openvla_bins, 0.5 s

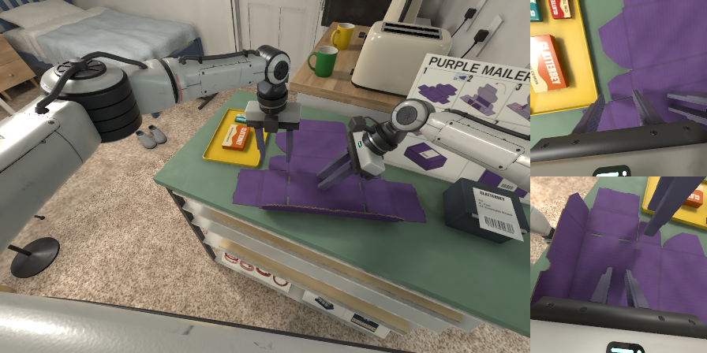R 164 10 603, -48 50 72, 9 -79 60, 29. L 31 -60 626, 7 63 77, 98 10 -17, 64. Base. Head 8 52. Camera 499, 0 -62 -79

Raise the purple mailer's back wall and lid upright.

128 128 128 128 128 128 59 128 133 135 128 128 128 128 128 128 128 128 128
